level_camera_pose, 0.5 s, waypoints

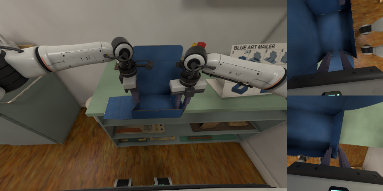R 189 398 293, 11 99 1, 99 -11 4, 26. L -34 379 341, 14 99 8, 3 8 -100, 38. Base. Head -2 47. Camera 456, 0 73 68, 100 0 0
R547599323511599501599489504026 L492595335514599508503508400038 B500500500 E500500

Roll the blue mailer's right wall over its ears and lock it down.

R542593330500600500600500504020 L491597335513599508503507400039
